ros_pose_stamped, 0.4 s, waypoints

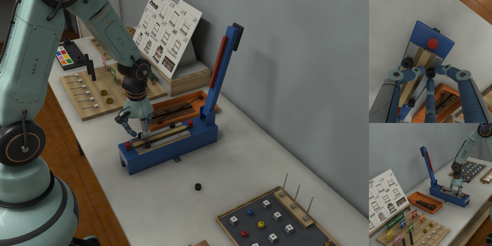R 332 89 104, 0 0 -100, 4 100 0, 26, tips 0 -21 146, 18 10 146, -18 10 146. Base. Camera 13 -769 863, 39 68 -62, 87 -49 0
pose: {position: {x: 0.3324, y: 0.0893, z: 0.1037}, orientation: {x: 0.018, y: 1.000, z: 0.000, w: 0.001}}
gripper: {position: 0.0260}
thumb: {thumb_x: 0.0000, thumb_y: -0.0211, thumb_z: 0.1461}
index: {index_x: 0.0183, index_y: 0.0099, index_z: 0.1461}
middle: {middle_x: -0.0184, middle_y: 0.0103, middle_z: 0.1464}
base: {forward: 0.0000, left: 0.0000, turn_left: 0.000}

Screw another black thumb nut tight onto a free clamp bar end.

pose: {position: {x: 0.3324, y: 0.0896, z: 0.1027}, orientation: {x: -0.429, y: 0.903, z: 0.000, w: 0.000}}
gripper: {position: 0.0258}
thumb: {thumb_x: 0.0000, thumb_y: -0.0203, thumb_z: 0.1461}
index: {index_x: 0.0175, index_y: 0.0100, index_z: 0.1461}
middle: {middle_x: -0.0178, middle_y: 0.0105, middle_z: 0.1468}
